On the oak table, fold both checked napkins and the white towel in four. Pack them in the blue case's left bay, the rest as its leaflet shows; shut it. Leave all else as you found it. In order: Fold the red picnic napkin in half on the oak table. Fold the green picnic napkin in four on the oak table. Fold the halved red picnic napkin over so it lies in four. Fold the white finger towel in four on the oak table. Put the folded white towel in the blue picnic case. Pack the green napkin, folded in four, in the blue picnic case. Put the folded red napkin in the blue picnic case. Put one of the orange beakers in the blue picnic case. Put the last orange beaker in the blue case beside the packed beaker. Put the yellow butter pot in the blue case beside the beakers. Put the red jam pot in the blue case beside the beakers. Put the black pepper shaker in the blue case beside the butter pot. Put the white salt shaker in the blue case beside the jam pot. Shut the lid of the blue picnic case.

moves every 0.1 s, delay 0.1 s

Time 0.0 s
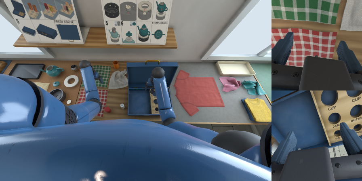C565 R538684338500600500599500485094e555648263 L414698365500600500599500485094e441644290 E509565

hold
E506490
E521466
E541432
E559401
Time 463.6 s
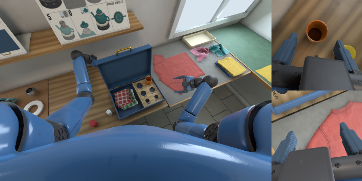C563 R581666347447578534492455589093e570650265 L428669403537582544577500436079e432632302 E500563

L507517508
L509521510
L510523511501500500497
L509522511
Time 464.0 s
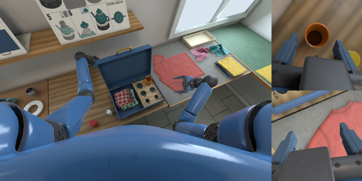C563 R581666347447578534492455589093e570650265 L431677407537582544577500436073e433630305 E500563

L507518510500499500496
L506512507
L503506503
hold
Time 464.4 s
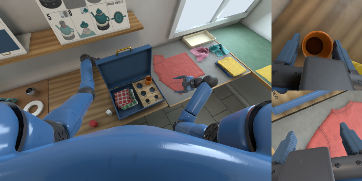C563 R581666347447578534492455589093e570650265 L434685410537582544577500436069e434627308 E500563

hold
L500500499500500501496
hold
L500499500500500500496
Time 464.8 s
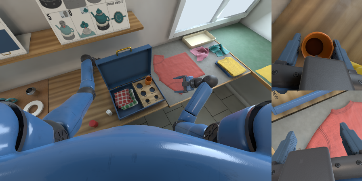C563 R581666347447578534492455589093e570650265 L434685410536582544577501437065e434628308 E500563

hold
L500499500500500500497
L500500500
L500500500500500500496
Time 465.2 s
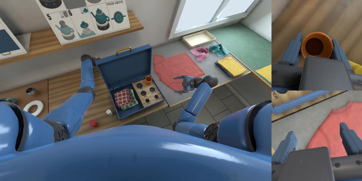C563 R581666347447578534492455589093e570650265 L434685410536582544577500437058e434627308 E500563

hold
L500500500500500500496
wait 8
L497492496
L493485491
L488482485
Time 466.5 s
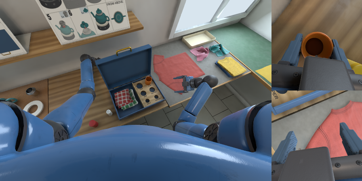C563 R581667347447578534492455589093e570650265 L433681408536582545577501437058e434629305 E500563

L483482479500500499500
L478485475500499499500
L474490472500498500500
L473493469500497500500
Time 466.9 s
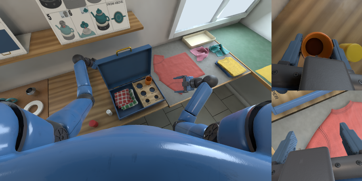C563 R581666347447578534492455589093e570650265 L424675398535582545578500438058e432635297 E500563

L474493468500497500500
L479493469500497500500
L485493469500497500500
L491494467499496499500
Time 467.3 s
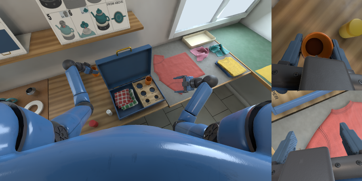C563 R581666347447578534492455589093e571650265 L414672384533582547581501442058e431641287 E500563

L495494465499494499500
L499494462500493500500
L501494460500494500500
L503494459500494500500
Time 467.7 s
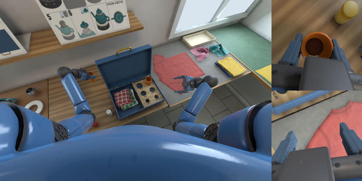C563 R581666347447578534492455589093e570650265 L413670367529582550587500450058e435647273 E500563

L506494460500493500500
L508494462500493500500
L511494465500494500500
L516494468499493500500
